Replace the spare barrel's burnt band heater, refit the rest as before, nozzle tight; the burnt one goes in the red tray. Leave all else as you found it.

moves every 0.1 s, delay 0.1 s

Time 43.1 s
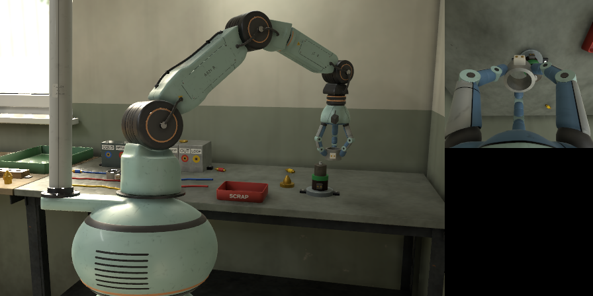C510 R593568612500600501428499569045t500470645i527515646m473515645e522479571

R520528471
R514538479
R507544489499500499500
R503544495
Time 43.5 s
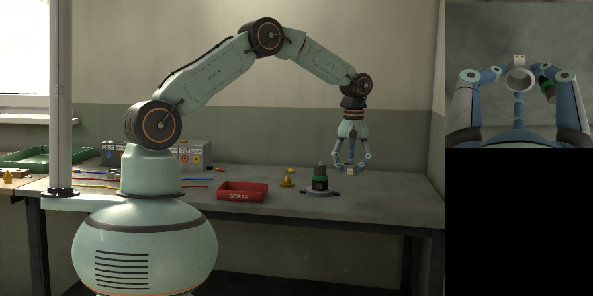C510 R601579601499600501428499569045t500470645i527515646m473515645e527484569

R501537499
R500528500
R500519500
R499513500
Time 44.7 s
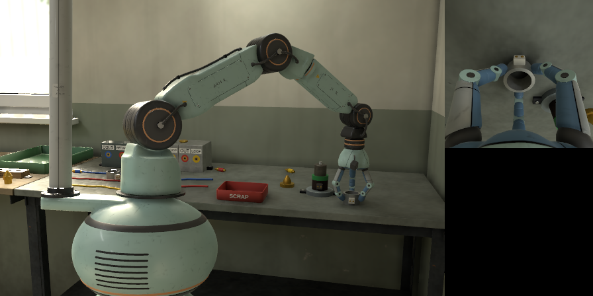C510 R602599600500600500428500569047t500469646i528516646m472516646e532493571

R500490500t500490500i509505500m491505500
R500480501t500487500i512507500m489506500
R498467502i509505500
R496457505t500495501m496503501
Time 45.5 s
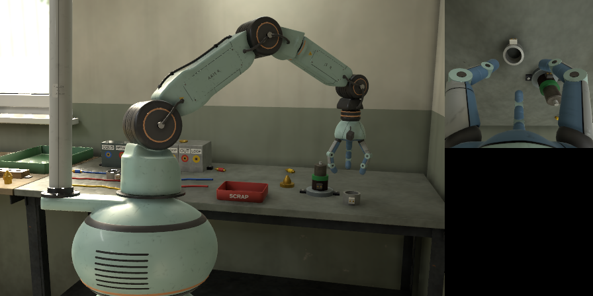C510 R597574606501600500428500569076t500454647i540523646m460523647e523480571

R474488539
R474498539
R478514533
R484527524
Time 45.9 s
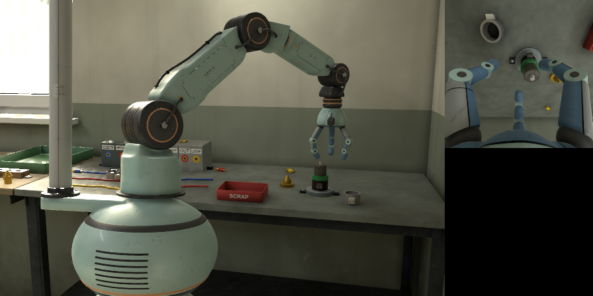C510 R587570621501600499428501569076t500454647i540523646m460523647e518479576

R492532512
R498530504
R500524500
R500518500
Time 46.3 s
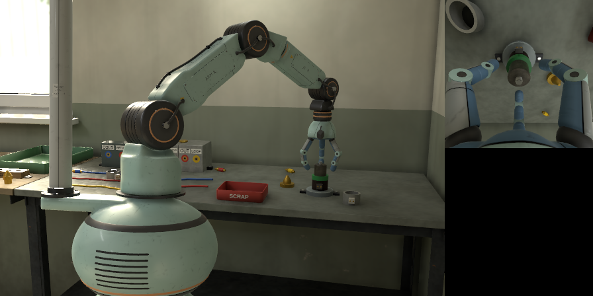C510 R582583628500600499428501569076t500454647i540523646m460523647e518484581

R500510500
hold
R500500499
hold
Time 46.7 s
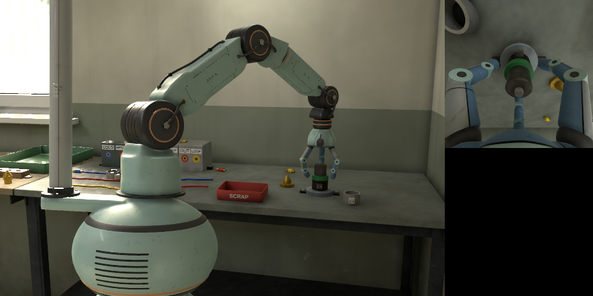C510 R582588628500600500428500569076t500454647i540523646m460523647e519486582

R500500500t500506500i495497501m505497500
R500502500t500512500i490494501m510494500
R500505500t500512500i490494500m510494500
Rt500513500i489494500m511493500
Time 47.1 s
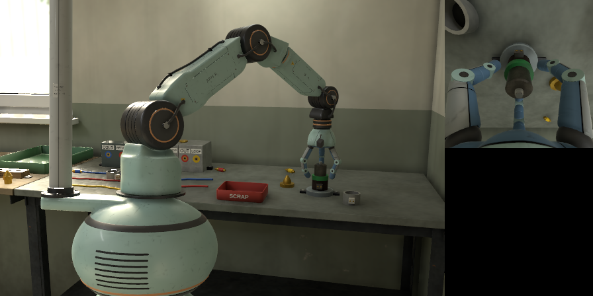C510 R582588627500600500428500569066t500460647i536521647m465521647e519486582

Rt500502499i498499499m502499499
Rt500508497i489494496m511493496
Rt500519492i475486488m524486488
Rt500529487i465480480m535480479
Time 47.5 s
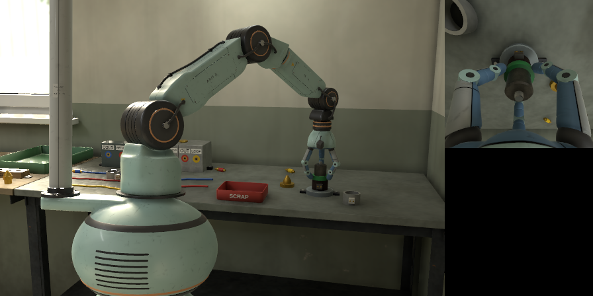C510 R582589627500600500428500569049t500468646i529516646m471516646e519487582

R500498500
R500489500
R500478501
R500469501
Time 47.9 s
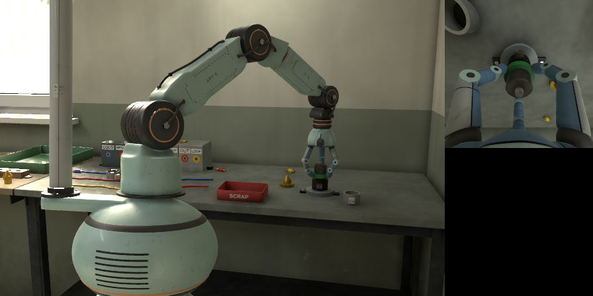C510 R582585627500600500428500569047t500469646i528516646m472516646e518485582

R498466498
R490469489
R482475478
R475484468
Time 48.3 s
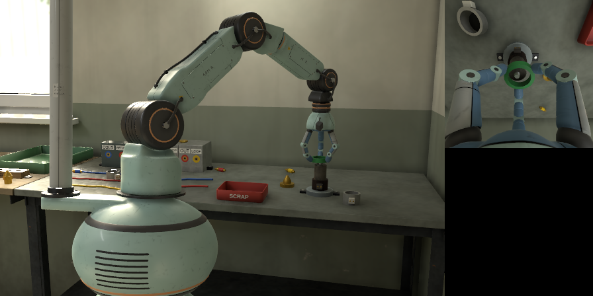C510 R580573624501600500428500569047t500470646i528516646m472516646e515478579

R471496463
R471507463
R473516465
R478528472
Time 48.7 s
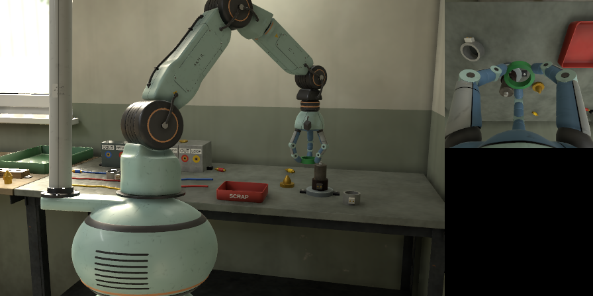C510 R568573608501600500428500569047t500470646i528516646m472516646e506465570

R485538480
R492544489
R497543496
R499536499
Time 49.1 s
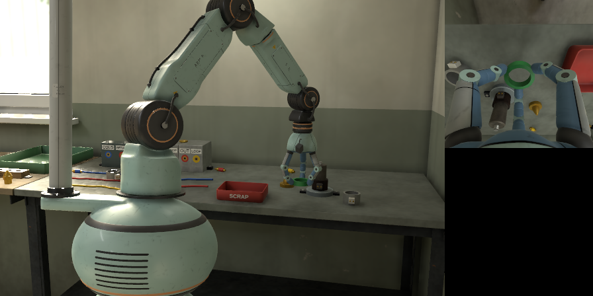C510 R562592601500600500428500569047t500470646i528516646m472516646e509468571

R499527500
R499519500
R500513500m534482481
R500507500
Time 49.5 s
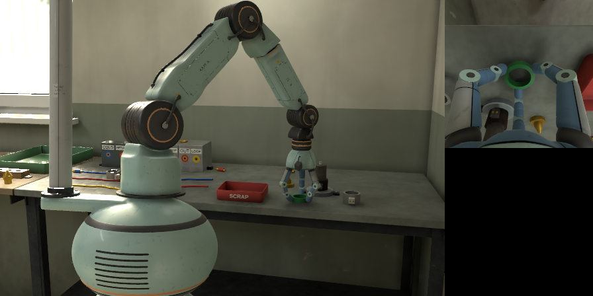C510 R562601601500600500428500569047t500470646i528516646m472516646e512472573

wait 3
Rt500520492i473486487m527486487
R501499500t500507498i490495497m510495497
Rt500499500i501500500m499500500
R500497500t500497500i502501500m498501500
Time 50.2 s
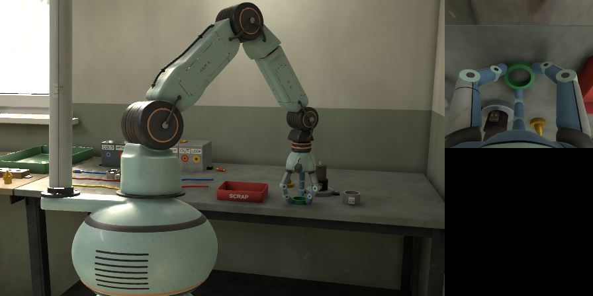C510 R562602601500600500428500569049t500469646i529516646m471517646e513473574

R499489500t500496500i504502500m496502500
R500479500t500487500i511506500m489506500
R502466502
R504457505i507504500m493504500
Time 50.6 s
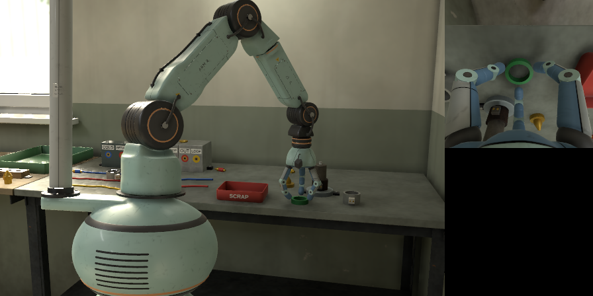C510 R562597601500600500428500569060t500462646i533519646m467519646e511470572

R508453511i502502500
R514456518t500499501
R520466526
R526474533
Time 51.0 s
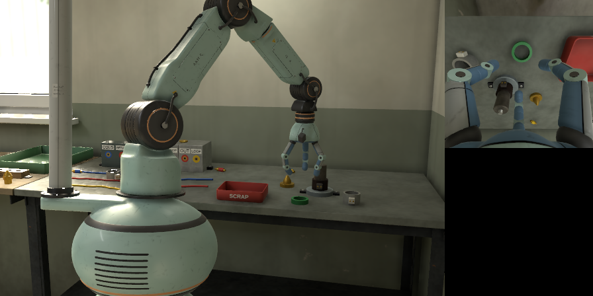C510 R567576607500600500428500569076t500454646i540523646m460523646e506465570

R529486536
R529496537
R525513532501499500500
R519528524
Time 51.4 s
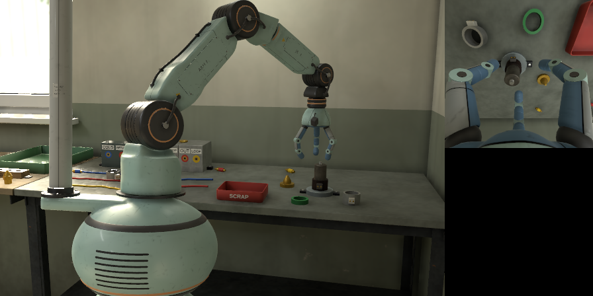C510 R577570621500600499428500569076t500454647i540523646m460523646e512473576

R510537513
R503540504
R500536500
R500527499
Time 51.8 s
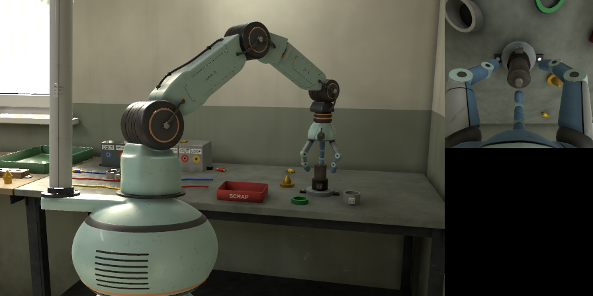C510 R582585628500600500427500568076t500454647i540523646m460523646e519485582

R500515499
hold
hold
hold
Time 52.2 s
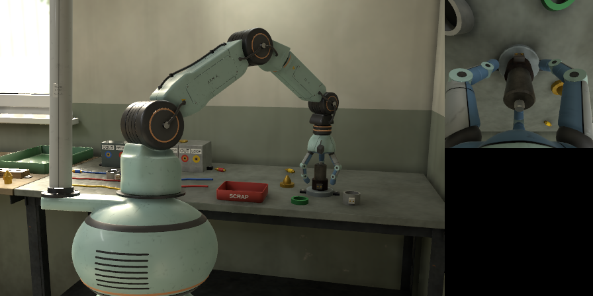C510 R582592627500600500427500568076t500454647i540523646m460523646e520488583

R500503500t500506500i495497501m505497501
R500505500t500512500i490494501m510494501
R500504501t500512500i490494500m510494500
Rt500513500i489494500m511494500
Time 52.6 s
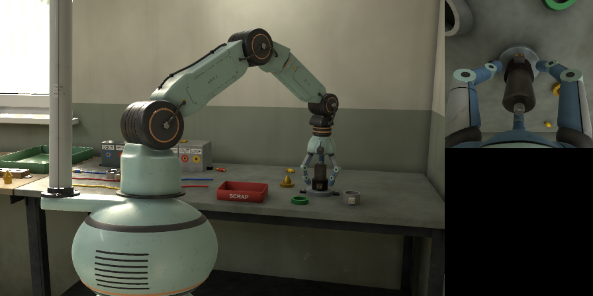C510 R582594628500600500427500568057t500464647i532518647m468518647e520489583

Rt500505500i495497500m505497500
R500498499t500507498i490494497m510495497
R500488500t500518492i478487489m522488490
R500476500t500528486i466480479m533481480
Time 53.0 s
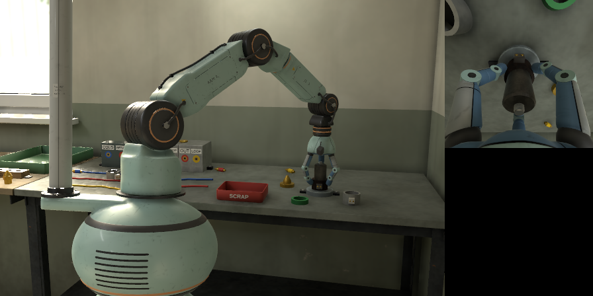C510 R582593627500600500427500568048t500469647i528516647m472516647e520489583

R500468500i466480479m533481480
R499465500
R499464500m533483481
R497464500
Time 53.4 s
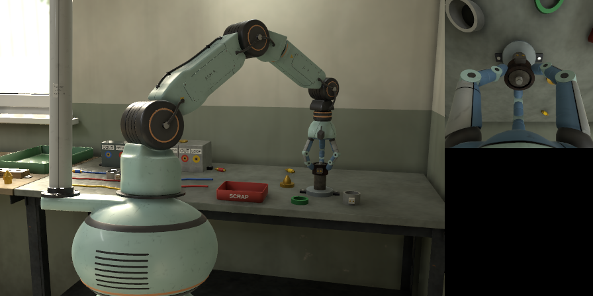C510 R582579627500600500427500568045t500471646i527516646m473514646e518483581

R483468498499504500500
R466474496499508501500
R454485494500511501500
R448495492500513500500
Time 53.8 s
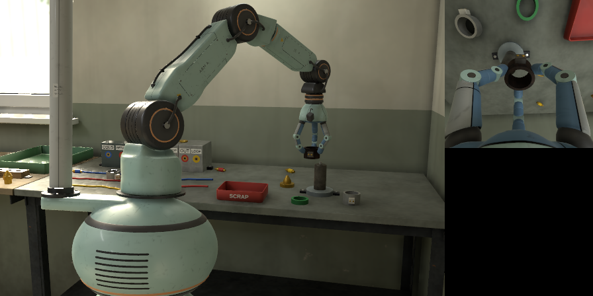C510 R572567626500600500433500574045t500471645i527516646m473514646e510473577

R444500491500513500500
R443500491500513501500i467479479m534484480
R444499492500513501500
R446500492499513501500
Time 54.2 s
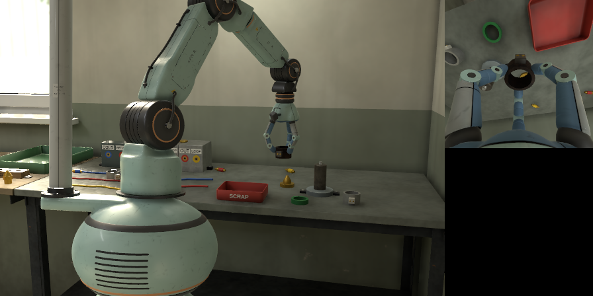C510 R545566621501600501451500587045t500471645i527516646m473515646e491457570

R447505492499513501500
R448512492500512501500
R457525494500510501500
R468536495500507501500
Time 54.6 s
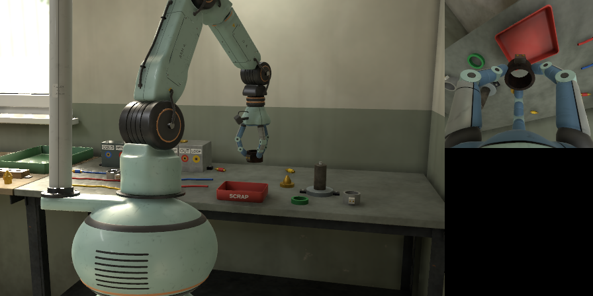C510 R525570618501600500466500594045t500471645i527516646m473515646e483453566

R482536497500504501500
R493528499
R498515500
R500504500500500500500
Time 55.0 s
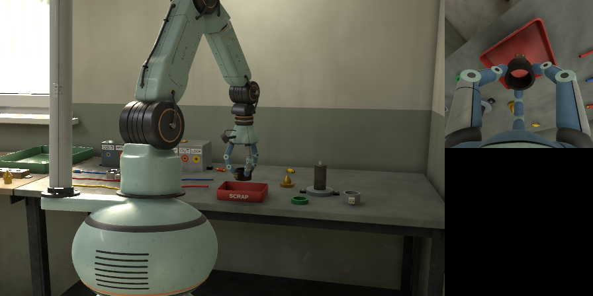C510 R518584617500600500471500596045t500471645i527516646m473515646e483455571

hold
hold
R499511500
R497522500
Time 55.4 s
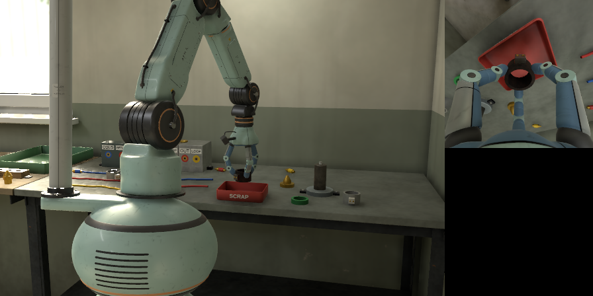C510 R518587617500600500471500596045t500471645i527516646m473515646e484457573

R498524500
R499520500
R500516500
R500512500
